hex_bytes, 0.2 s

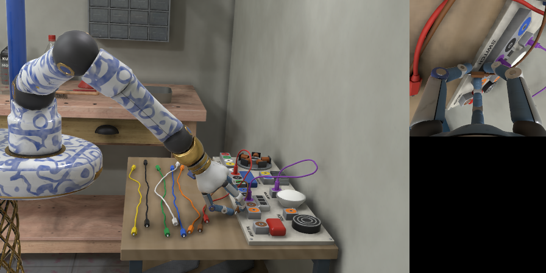R 116 533 1233, 65 75 16, 74 -66 8, 26, tips 0 -21 146, 18 10 146, -18 10 146. Base. Camera 562, 2 27 96, 100 -6 0

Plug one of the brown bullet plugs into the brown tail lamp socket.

7FB800815800800800D22800800800800800800800800800800800800
